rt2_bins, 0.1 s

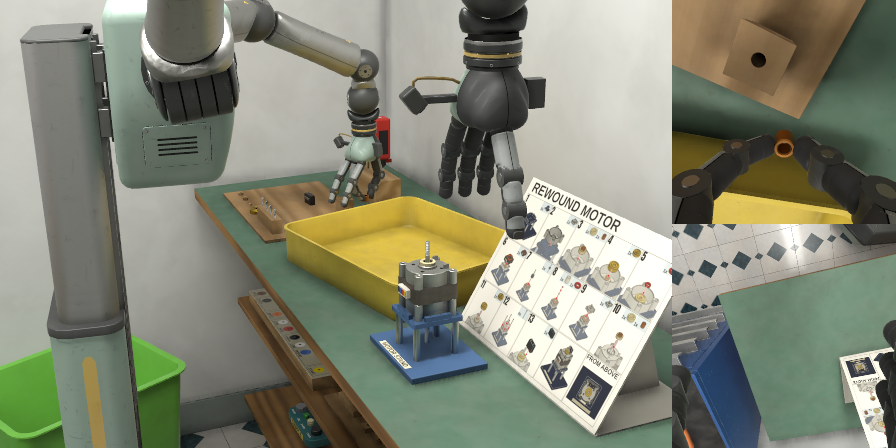R 362 -558 1229, 0 0 -100, 0 100 0, 126, tips 0 -75 145, 23 74 147, 0 74 147, -23 74 147. L 504 589 889, 1 0 -100, 87 49 1, 10, tips 0 15 145, 23 -89 139, 0 -13 146, -23 -89 139. Base. Camera 13 -1437 1528, 19 93 -32, 98 -21 -3

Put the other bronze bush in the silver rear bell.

0 128 128 128 128 128 128 0 128 128 128 128 128 128 128 128 128 128 128 128 127 115 141 128 128 128 255 128 128 128 128 129 129 128 128 128 128 128 128 128 128 128
